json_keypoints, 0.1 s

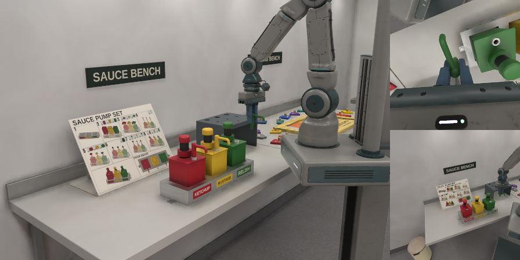R 291 -136 218, -3 3 -100, 81 58 -1, 16. Base. Camera 508 1374 564, 1 -97 -25, -100 -1 -1
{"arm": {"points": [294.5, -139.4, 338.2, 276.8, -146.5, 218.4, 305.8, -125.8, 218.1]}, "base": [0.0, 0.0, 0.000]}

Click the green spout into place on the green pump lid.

{"arm": {"points": [329.0, -98.3, 338.0, 316.4, -98.9, 218.2, 332.7, -87.2, 218.1]}}
